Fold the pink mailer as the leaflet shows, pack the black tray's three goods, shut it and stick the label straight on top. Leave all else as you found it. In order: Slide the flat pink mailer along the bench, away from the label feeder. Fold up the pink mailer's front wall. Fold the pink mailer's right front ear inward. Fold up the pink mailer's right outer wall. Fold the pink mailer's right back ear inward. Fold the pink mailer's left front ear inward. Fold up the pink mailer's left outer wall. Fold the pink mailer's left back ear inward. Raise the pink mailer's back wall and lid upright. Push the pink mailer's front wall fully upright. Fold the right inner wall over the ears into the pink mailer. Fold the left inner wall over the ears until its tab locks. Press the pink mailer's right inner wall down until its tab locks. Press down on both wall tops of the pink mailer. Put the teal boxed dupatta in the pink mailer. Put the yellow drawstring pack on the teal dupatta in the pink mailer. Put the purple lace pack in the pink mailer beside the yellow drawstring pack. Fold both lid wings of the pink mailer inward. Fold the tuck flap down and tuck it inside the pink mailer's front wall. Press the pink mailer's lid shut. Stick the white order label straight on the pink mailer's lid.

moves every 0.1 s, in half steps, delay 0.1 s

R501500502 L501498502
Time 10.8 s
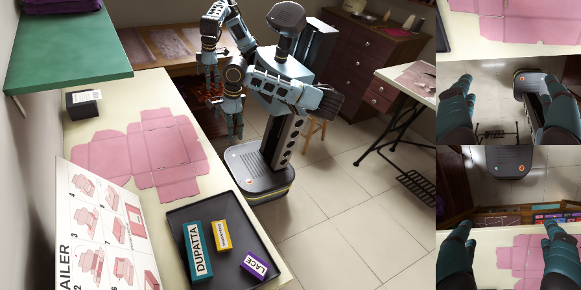C546 R492642491500600500538500408112t519434631i519566631m481566631r481434631e510592566 L514646419500600500462500592112t519566631i519434631m481434631r481566631e588610410

B503503501
B511511503
B521523506
B530534508
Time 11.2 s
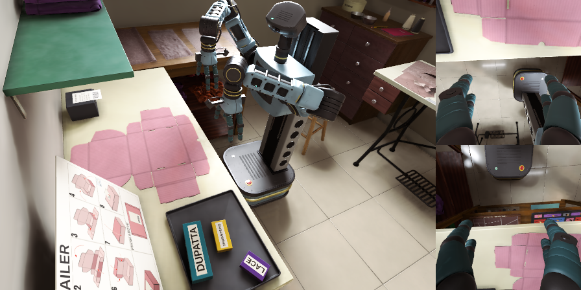C546 R491642488500600500539500408112t519434631i519566631m481566631r481434631e509592563 L513646416499600500461500592112t519566631i519434631m481434631r481566631e587610408

B536541510
R502500496 L502502496 B540544511
B540544512
B536541511
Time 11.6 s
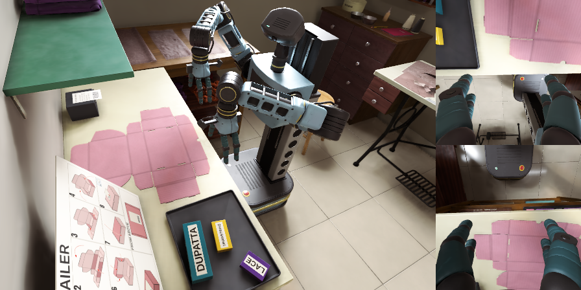C546 R484642462500600500541500409112t519434631i519566631m481566631r481434631e501592541 L509647391500600501458499591112t519566631i519434631m481434631r481566631e583610388

B530534509
B522524506
B512512503
hold
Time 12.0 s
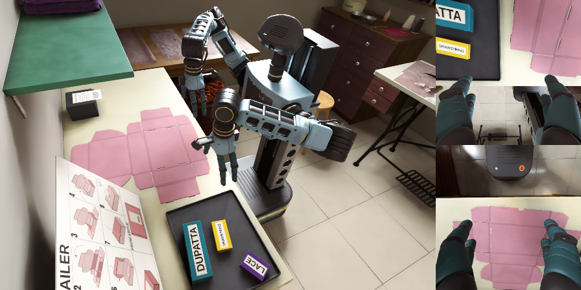C546 R480642443500600501544501410112t519434631i519566631m481566631r481434631e494592520 L506647372500600501456499590112t519566631i519434631m481434631r481566631e581610369

hold
hold
R501500497
hold
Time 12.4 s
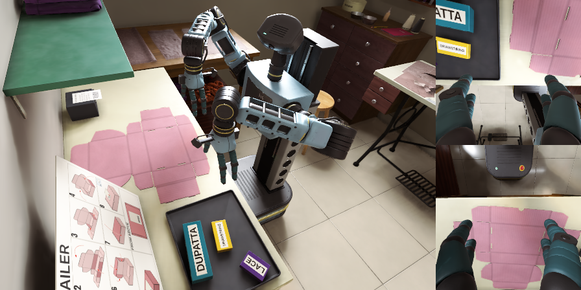C546 R480642444500600500543500410112t519434631i519566631m481566631r481434631e494592519 L507646373499600500456500590112t519566631i519434631m481434631r481566631e581610368

hold
hold
hold
hold
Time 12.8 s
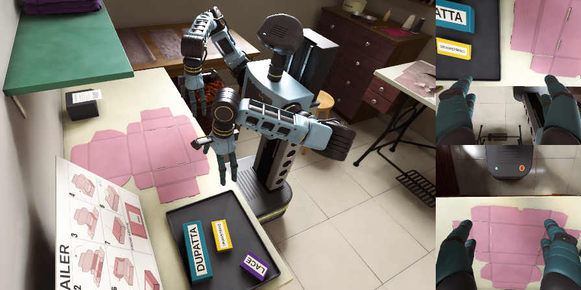C546 R480642444500600500544500410112t519434631i519566631m481566631r481434631e494592519 L506646373500600500456499590112t519566631i519434631m481434631r481566631e580610368

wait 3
Re497496499 Le499496498
hold
Re496486501 L501500502e499488496
Re494482499 Le501486494
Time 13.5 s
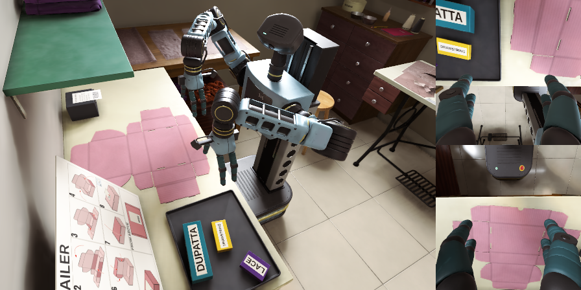C546 R480642443500600500544500410112t519434631i519566631m481566631r481434631e494592519 L506646373500600500456499590112t519566631i519434631m481434631r481566631e581610368

R501500502e493478500 Le501482494
Re493478500 Le503482493
Re493476500 Le503482493
Re493472500 Le503478493
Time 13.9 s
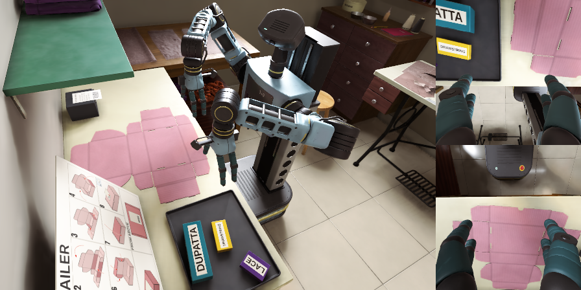C546 R480642443500600500543500410112t519434631i519566631m481566631r481434631e493588519 L506647372500600500456500590112t519566631i519434631m481434631r481566631e581607367

Re490470500 Le502476492
Re490468500 Le502472492
R501500504e489464498 L502500503e502472492
Re491462497 Le502470492
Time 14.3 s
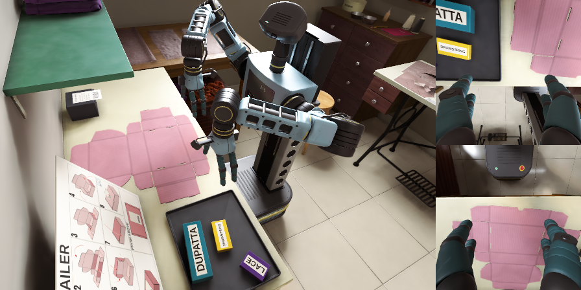C546 R480642443500600500543500410112t519434631i519566631m481566631r481434631e491583519 L506646372500600500456500590112t519566631i519434631m481434631r481566631e582603366

Re489460495 Le502468492
Re488460493 Le500466493
R501500502e488460493 Le500464493
Re489460491 Le500464493
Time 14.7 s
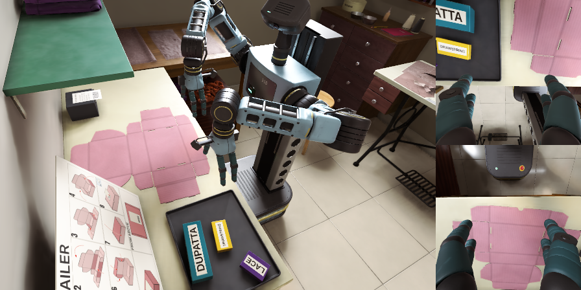C546 R480642444500600500544500410112t519434631i519566631m481566631r481434631e490576519 L506647373500600500456500590112t519566631i519434631m481434631r481566631e582598364

Re489460491 Le498464494
Re489460491 Le497464492
Re489460491 Le497464492
Re489460488 Le495462493
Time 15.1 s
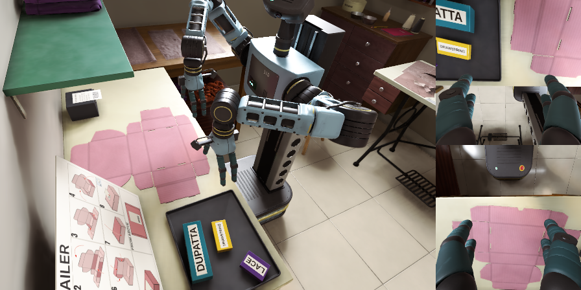C546 R480642443500600500544500410112t519434631i519566631m481566631r481434631e488569517 L506647373500600500456500590112t519566631i519434631m481434631r481566631e582591363

Re489460488 Le495462493
Re489460488 Le494460495
Re488462486 Le494460495
Re490462485 Le492460496
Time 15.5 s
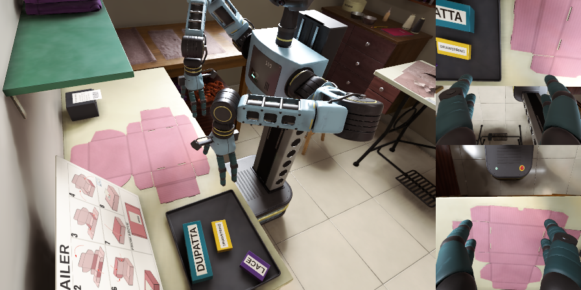C546 R480642443500600500543500410112t519434631i519566631m481566631r481434631e486562516 L506647373500600500456500590112t519566631i519434631m481434631r481566631e582585362

Re490464485 Le492460496
Re491464484 Le492462496
Re491466484 Le491462497
Re491468484 Le491462497
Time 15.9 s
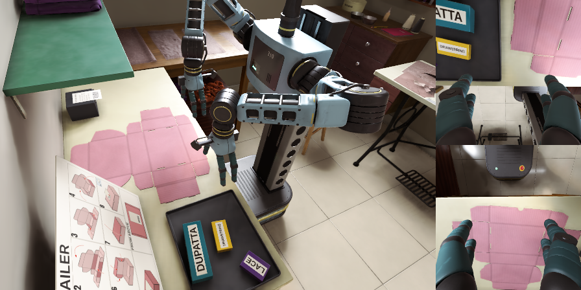C546 R480642443500600500543500410112t519434631i519566631m481566631r481434631e485555513 L506647373500600500456500590112t519566631i519434631m481434631r481566631e581578361

Re490470482 Le489462498
Re490468482 Le488462496
Re492468481 Le486460497
R501498504e492468481 Le486462497
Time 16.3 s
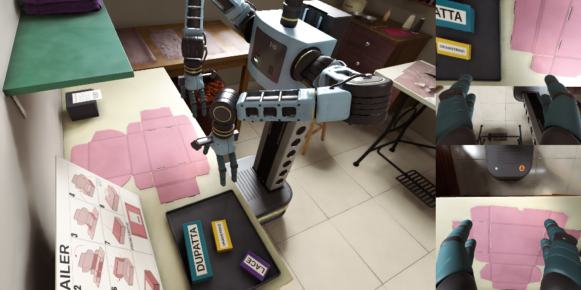C546 R480642443500600500544500410112t519434631i519566631m481566631r481434631e483550510 L506647372500600500456500590112t519566631i519434631m481434631r481566631e579571360

Re492470481 Le486462497
Re492472481 Le484462499
Re493476483 Le484466499
R501498502e494480485 L501496502e487472499
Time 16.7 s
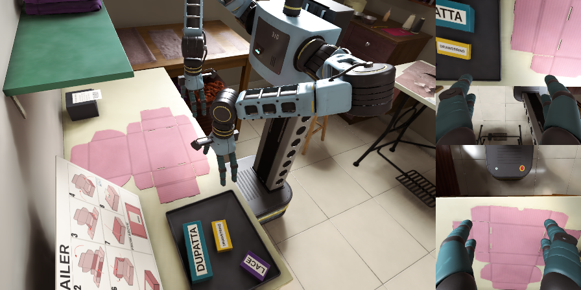C546 R480642444500600500544500410112t519434631i519566631m481566631r481434631e482544507 L506647373500600500456500590112t519566631i519434631m481434631r481566631e577565360

Re495484486 Le489478498
Re495486489 L502496503e490480500
Le490484500
hold
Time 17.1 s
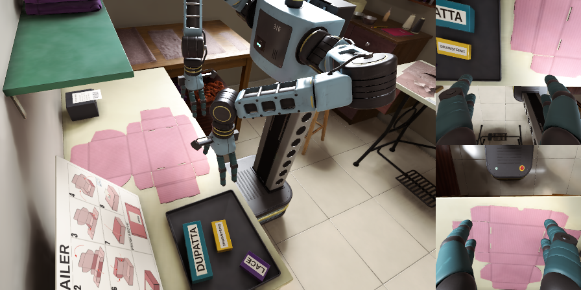C546 R480642443500600500543500410112t519434631i519566631m481566631r481434631e481541504 L506647372500600500456499590112t519566631i519434631m481434631r481566631e575560360

R501496504e498494494 Le493490500
Re499494496
hold
hold
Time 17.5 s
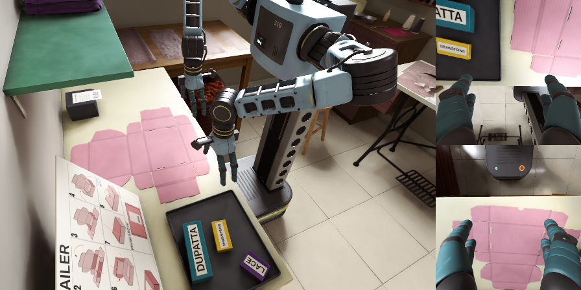C546 R480642443500600500543500410112t519434631i519566631m481566631r481434631e481539504 L506647373500600500456500590112t519566631i519434631m481434631r481566631e574558360

hold
R491508543497488488500t500504500i500496500m500496500r500504500 L504498548525490505500t500495500i500505500m500505500r500495500e522532490
R478518585493476476500t500512500i500488500m500488500r500512500 L507500592552478508500t500488500i500512500m500512500r500488500e542560483
R475526619485468467500e425550646 L505494620570468510500t500488500i500512500m500512500r500488500e552572484
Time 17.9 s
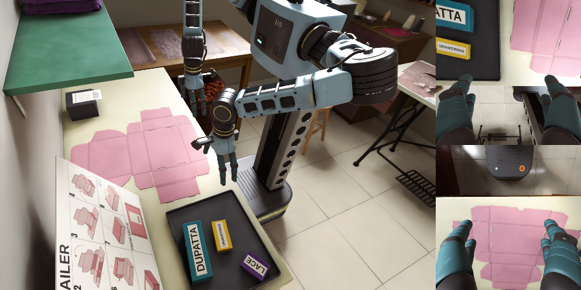C546 R480642445501600500545499411112t519435631i519565631m481565631r481435631e480539505 L506647374499600503455497589112t519565631i519435631m481435631r481565631e575559359

R479528628478466464500t500511500i500489500m500489500r500511500e427580681 L498484620574462512500t500489500i500511500m500511500r500489500
R487530630467466467500t500511500i500490500m500490500r500510500e447606709 L487472608572458513500t500489500i500511500m500511500r500489500
R496530629456468472500t500511500i500489500m500489500r500511500e482628728 L480462594572454513500t500489500i500511500m500511500r500489500
R509532627448474480500t500511500i500489500m500489500r500511500e528632735 L473456577570448513500t500489500i500511500m500511500r500489500
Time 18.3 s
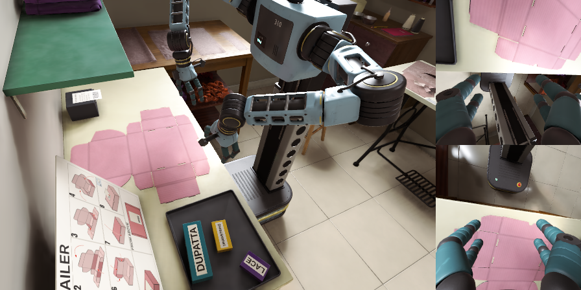C546 R476647465522597490559478423086t519450631i519552632m481552632r481448632e468550534 L506645395488590542440460569085t519550631i519449631m481449631r481551631e583569357

R518532618444482490500t500510500i500490500m500490500r500510500e569624717 L467450561568444511500t500490500i500511500m500511500r500489500
R517524585459490497500t500504500i500491500m500491500r500509500e569582649 L463450545564440509500t500496500i500504500m500504500r500496500
Rt500504500i500496500m500496500r500504500e541542571 L459450525561438507500t500496500i500504500m500504500r500496500
Ri500496500m500496500r500504500 L458456507557436502500i500504500m500504500r500496500
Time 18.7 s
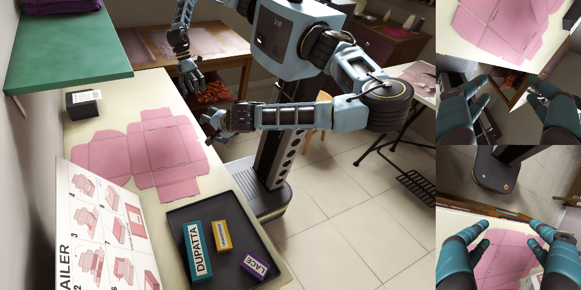C546 R479652484534587465565452442062t519462631i519540632m481540632r481460632e476571571 L500637407465567566428436527062t519538631i519460631m481460631r481540631e590573357

Rt500508499i500490499m500490499r500510499 L460462491552438498500t500488498i500518497m500518497r500482497
R499498498t500501500i500498500m500498500r500502500 L472474488538454498500t500496499i500506499m500506499r500494499
Lt500502500i500499500m500499500r500501500
Ri500503500m500503500r500497500 L498494501
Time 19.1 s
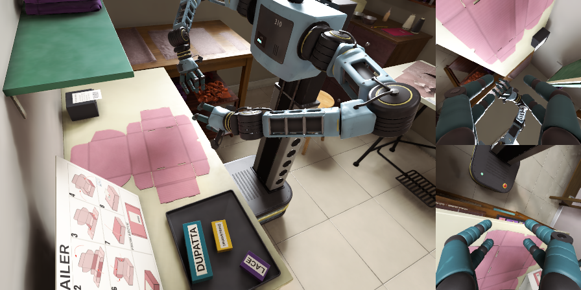C546 R479653485534587463566450443050t519467631i519533631m481533631r481467631e477573573 L492630407441547566427435481044t519530630i519471630m481471630r481529630e595576358

Rt500499500
Lt500501500
hold
hold
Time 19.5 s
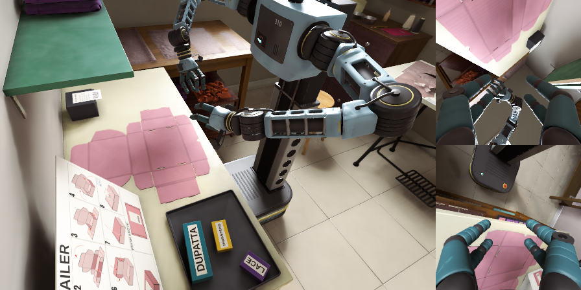C546 R479653486534587463566450443056t519464631i519536631m481536631r481464631e477573573 L492629407439544565428435477056t519536631i519464631m481465631r481536631e596576358

L504498502
R504498502
L502496503
hold
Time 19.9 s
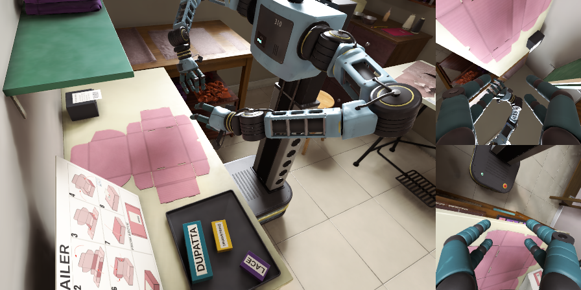C546 R479653486534587463566450443056t519464631i519536631m481536631r481464631e478573573 L492629407439544565428435477056t519536631i519464631m481464631r481536631e596576358

L501498502
hold
hold
R477482460475510513500e505516511 L471488469499472506500
R453462421450520522500e507520514 L440478437498446511500
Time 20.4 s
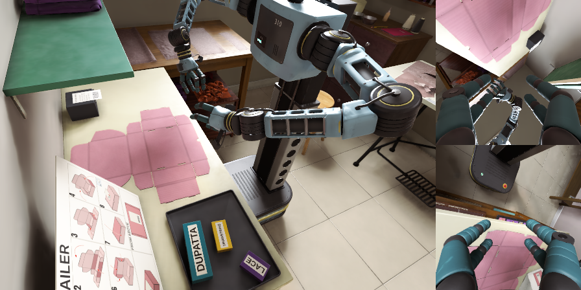C546 R479653486534587463566450443056t519464631i519536631m481536631r481464631e478573573 L492629407439544565428435477056t519536631i519464631m481464631r481536631e596576358

R430442395431528533500e509518513 L422470403500426517500
R420426395426530536500 L424464389502420521500
R414412403425532539500 L438460378504418524500
R416402420427532538500 L452458377504420524500
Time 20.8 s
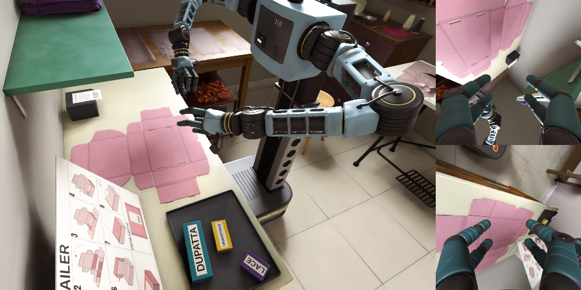C546 R469644470514573434567444452056t519464631i519536631m481536631r481464631e479575575 L480625393417539539446430454056t519536631i519464631m481464631r481536631e596576358

R430408444439528532500 L474472402507436514500
R447422466452522526500e503508505 L491492434509454503500
R460434477461516522500 L502508457514468495500
R465442480465516519500 L505514468516474491500
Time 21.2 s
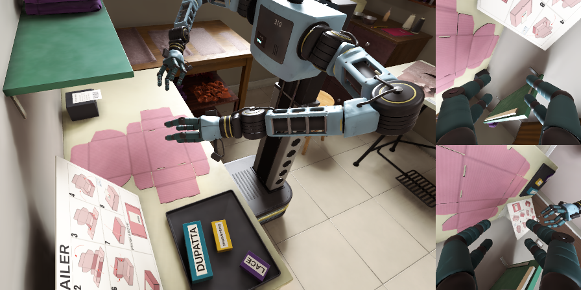C546 R455629458490545411572441462056t519464631i519536631m481536631r481464631e479576576 L474620375405530506474429435056t519536631i519464631m481464631r481536631e596575358

R464448486470518520500e530600516 L510522476520476486500e497502499
R454456497480522524500e542632522 L517536486526480477500e500504500
R443464512488528528500e559656525 L527552496531482471500e503512501
R418470537502540538500e559624523 L527558496534480465500e492500498
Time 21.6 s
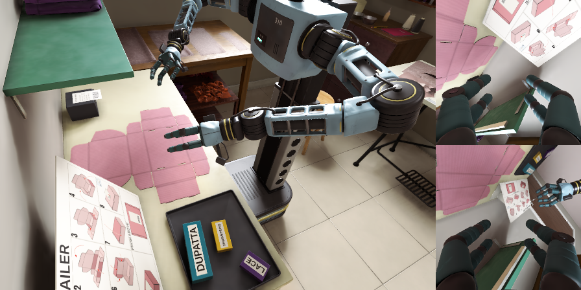C546 R452621453484527405575441470056t519464631i519536631m481536631r481464631e480582575 L475624369407537496479439424056t519536631i519464631m481464631r481536631e596574358

R401516561528548541500e547584516 L529576485534474455500e476494497
R419562573552536537500e530546508 L530592472531468442500e459496494
R471598564572508523500e506506501 L533602470527466433500e445498494
R501612558581490512500 L540602480525470427500e436498495
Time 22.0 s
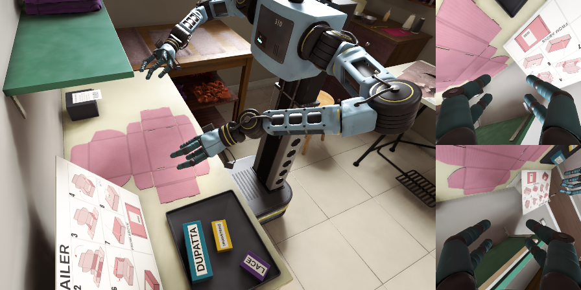C546 R439622460460532414578462450056t519464631i519536631m481536631r481464631e487597578 L480637367420559493479460411056t519536631i519464631m481464631r481536631e593574357

R496612558586484509500 L549594505528478425500
R483604563586482509500 L537576523531482435500
R482596566585478504500 L490552531529478461500
R494588565581470495500 L440532529523470484500
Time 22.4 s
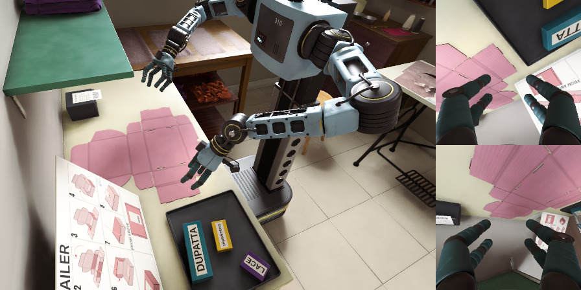C546 R437642470461566436583495445056t519464631i519536631m481536631r481464631e485596577 L488654365452588495481484403056t519536631i519464631m481464631r481536631e582574357

R516578559575460485500 L409520526519464499500e395506516
R517564539564458483500 L400518525518462505500e398508524
R489542498546466493500 L398514524517462508500
R453524457529476507500 L399514523517462508500
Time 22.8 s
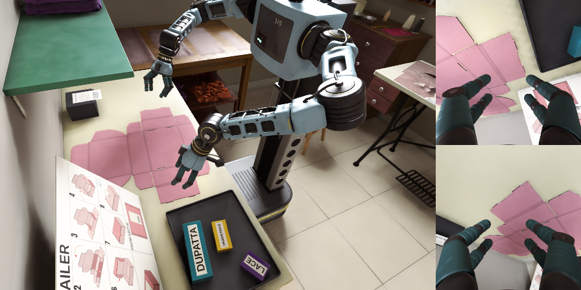C546 R437657481475590465593512466056t519464631i519536631m481536631r481464631e480598571 L475660370459591499499498400056t519536631i519464631m481464631r481536631e565575359

R429516432520484518500 L398516521516462509500
R419514424516486523500 L398518521516460509500
R416512424514486524500 L398516521516460509500
R416512424511486524500e469498395 L411512519515466507500
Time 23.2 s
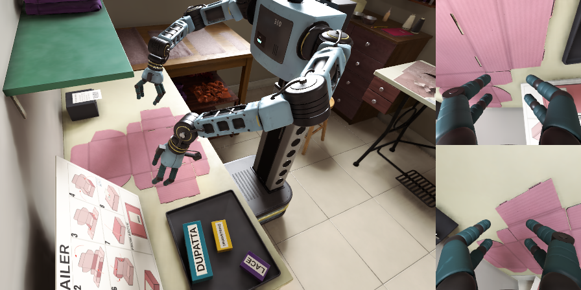C546 R427661472474593476596522480056t519464631i519536631m481536631r481464631e474603555 L457663374456590498521509403056t519536631i519464631m481464631r481536631e550579366

R417512426511486524500e474492392 L443506512509478506500
R429508435510488522500
R455502456507492517500 L496498501
hold
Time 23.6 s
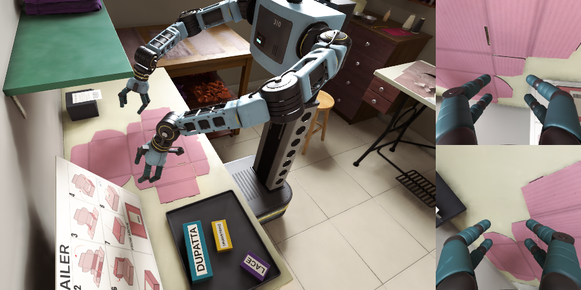C546 R413664460464591480593534491056t519464631i519536631m481536631r481464631e469602537 L445665376454589498536516408056t519536631i519464631m481464631r481536631e541584372

hold
hold
hold
R500534500 L501534497
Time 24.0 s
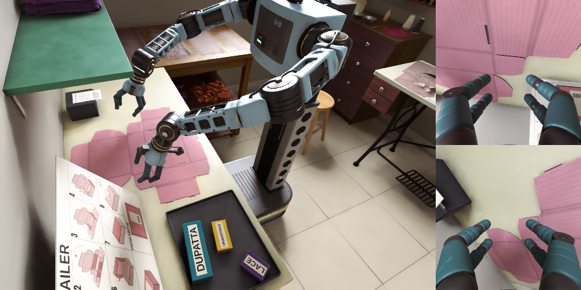C546 R410664457461590481592539493056t519464631i519536631m481536631r481464631e469602534 L445665376454589497536516408056t519536631i519464631m481464631r481536631e541584372

R501564497 L501564494e483536524
R503568498 L502568496
R506546498 L504544502
R516518499 L511520509
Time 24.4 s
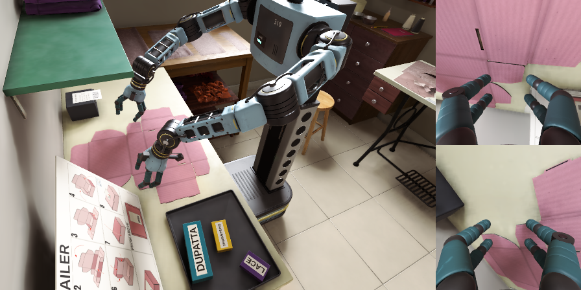C546 R410672457461590481592538493056t519464631i519536631m481536631r481464631e470605531 L445673375454589498536516408056t519536631i519464631m481464631r481536631e539588375

R526504502 L520506518
R532500507 L529502521
R531500513 L536502524
R536500521i500502500 L548502528
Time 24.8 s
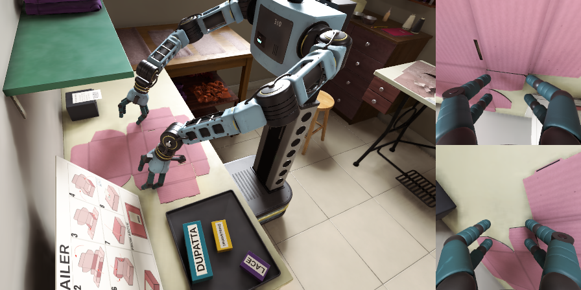C546 R413674457461590481592539493054t519464631i519535631m481536631r481464631e471606532 L447675377453588497536516408056t518536631i519464631m481464631r481536631e539588375

R544500528 L561502536
R553500534i500503500 L570502542
R554500536i500504500 L574502544
R554500536 L574502544t501501501e536488475
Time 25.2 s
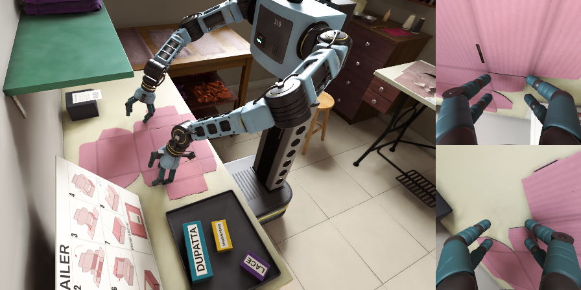C546 R420674461460590481592539493054t519464631i519534631m481536631r481464631e472607540 L456675383453588496536515408055t518536631i519464631m481464631r481536631e544585370

R553500534i500504500 L573502542e536492478
R554500533 L573502542e532494480
R555502535 L574502544e534500482
R555502535 L574502544t501500500e536506482
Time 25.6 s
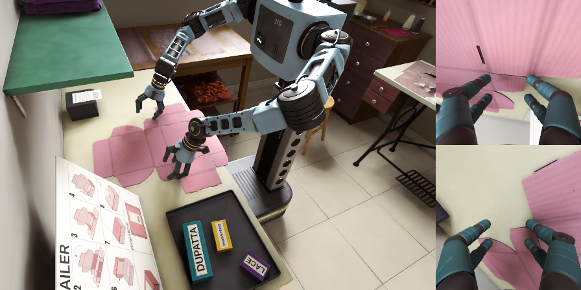C546 R429674467460590481592539493055t519464631i519536631m481536631r481464631e474607548 L468675390453588496536515408056t518536631i519464631m481464631r481536631e551583365

R553500534 L573502542
R544500528 L561502536
R535500522i500504501 L548502528
R521498512 L529500517
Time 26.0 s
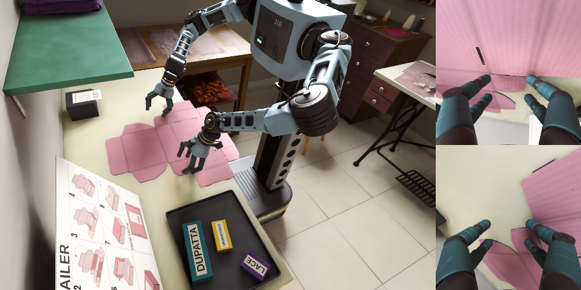C546 R438674472460590481592539493056t519464631i519536631m481536631r481464631e476606556 L479675397453588496536515408056t519536631i519464631m481464631r481536631e557584362

R511492505 L516494509
R504474502 L507474503
R505456497496500498500 L504458502501500497500
R521456474483492492500i500499500 L511462509502498489500
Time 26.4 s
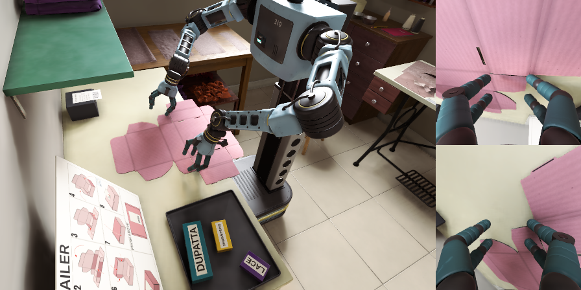C546 R440673474461590481592539493058t519464631i519538632m481536631r481464631e477606558 L483674399454588497536516408056t519536631i519464631m481464631r481536631e560584362

R540470446465482485500i500498500 L521482517502498479500
R557478427455474480500e506496515 L526500521502498472500t499500500
R564476424449472479500 L529508521502498467500
R568466426448470477500 L529510521502498467500
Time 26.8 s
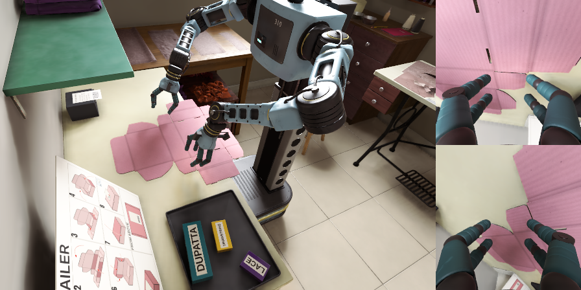C546 R446667466469588464595531495057t519464631i519537632m481536631r481464631e477605560 L486670401462593498538513408056t519536631i519464631m481464631r481536631e559580362

R572458431445470477500 L530510523502498467500
R574448437445470477500 L530508523503498469500
R576440445445470477500 L530508523505496468500
R579434453448470477500 L530510523503496466500e463500520
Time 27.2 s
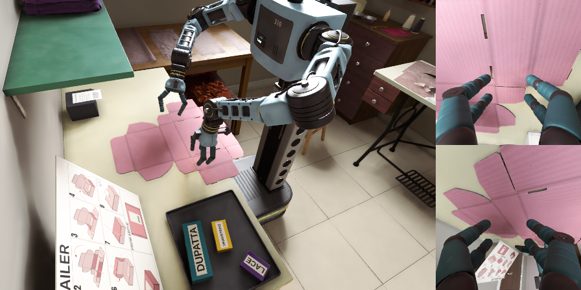C546 R458660454489576435598518504057t519464631i519537632m481536631r481464631e479604563 L491672404481598498541507409056t518536631i519464631m481464631r481536631e553579364

R578428461448470477500 L529510521503498469500e465498519
R576420470445472477500 L520508515501500477500e474500515
R569420477448474477500
R547438487463482484500
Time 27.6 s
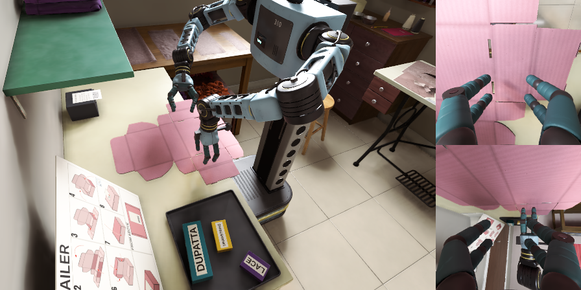C546 R472648446511553416598508518057t519464631i519537632m481536631r481464631e480604566 L496674408499600500543501410056t518536631i519464631m481464631r481536631e548579367

R527466494
hold
R503496498497498499500
R502500499
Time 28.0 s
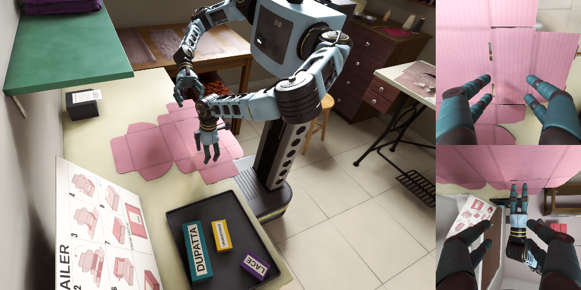C546 R478640444521538410597505524057t519464631i519537632m481536631r481464631e482606568 L496674408501600500543500410056t518536631i519464631m481464631r481536631e547579367

hold
hold
L503498501
hold
R503496498498500501500
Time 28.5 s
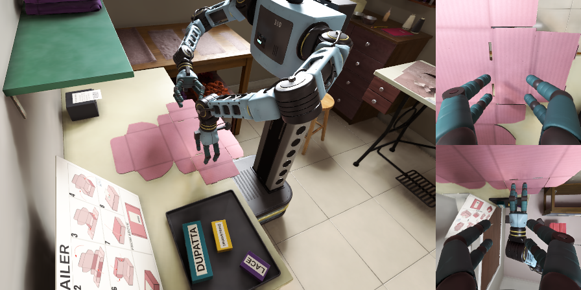C546 R478640444522537410597505525057t519464631i519537632m481536631r481464631e482607567 L496674408500600500543500410056t518536631i519464631m481464631r481536631e547579367

R506486491492502503500e498496497
R509468477482504502500e494496492
R510448464470510506500e491496487
R506432452462518509500e488500482
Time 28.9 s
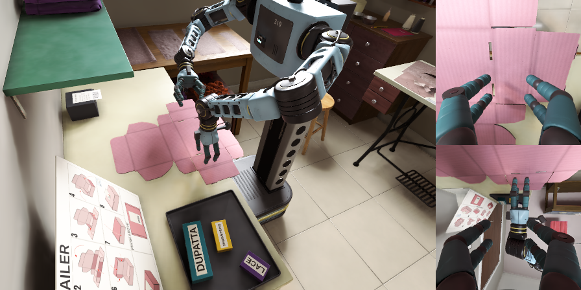C546 R478637442520532407597507523057t519464631i519537632m481536631r481464631e482606567 L496674408501600500543500410056t518536631i519464631m481464631r481536631e547579367

R498426448459530514500e484498477
R486436451465542517500e482500471
R475464464484554519500e481498469
R469504483507560522500e479496466
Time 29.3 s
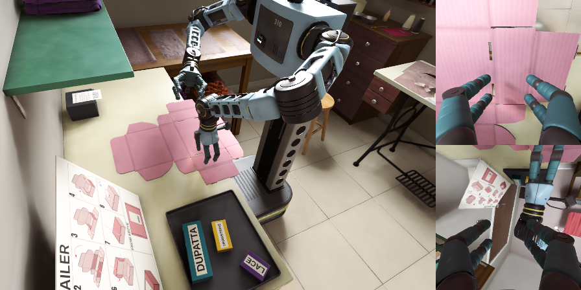C546 R477625433501511401598518503057t519464631i519537632m481536631r481464631e479605563 L496674408500600500543500410056t518536631i519464631m481464631r481536631e547579367

R471552508537560523500e478492464
R483598539569554526500e475488464
R504632573596540526500e475484464
R528646604616522527500e475482464
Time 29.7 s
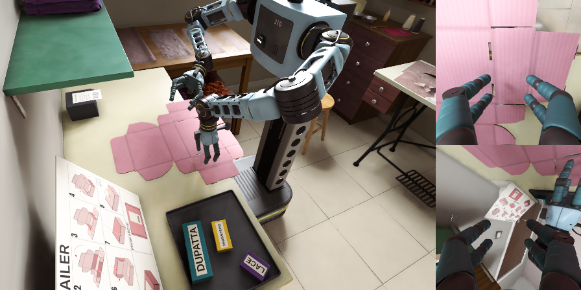C546 R471634435465530411591535476057t519464631i519537632m481536631r481464631e476604558 L496674408500600500543500410056t518536631i519464631m481464631r481536631e547579367

R545640629625504523500e479482466
R554618642626488518500
R554590642616480513500
R548560627597476507500
